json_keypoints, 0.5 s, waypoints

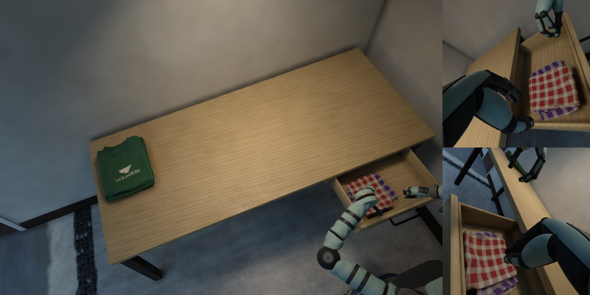R 490 -143 880, 15 12 -98, 72 67 19, 0, tips 13 33 105, 18 42 106, 3 43 106. L 551 64 937, 1 -1 -100, -56 83 -2, 34, tips 13 -16 104, 18 -63 105, 3 -63 105. Base. Camera 242 777 2394, 50 -11 -86, -36 -93 -9
{"right": {"points": [472.0, -158.2, 998.1, 482.4, -150.2, 878.4, 496.8, -136.7, 882.2], "thumb": [12.5, 33.3, 105.1], "index": [18.2, 42.2, 105.5], "middle": [3.2, 42.8, 105.6]}, "left": {"points": [549.9, 65.7, 1057.3, 535.6, 86.4, 936.9, 565.9, 41.4, 937.8], "thumb": [12.6, -15.8, 104.3], "index": [17.7, -62.7, 105.2], "middle": [3.4, -62.6, 105.3]}, "base": [0.0, 0.0, 0.000]}

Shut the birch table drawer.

{"right": {"points": [449.9, -169.1, 951.9, 503.7, -156.5, 844.9, 519.9, -151.5, 855.5], "thumb": [12.5, 37.3, 103.2], "index": [18.3, 40.0, 104.7], "middle": [3.5, 40.3, 104.2]}, "left": {"points": [563.2, 110.0, 1069.2, 544.2, 129.2, 949.2, 581.9, 90.5, 949.2], "thumb": [12.6, -15.2, 104.0], "index": [17.6, -63.4, 105.0], "middle": [3.4, -62.5, 105.4]}, "base": [0.1, 0.0, 0.000]}
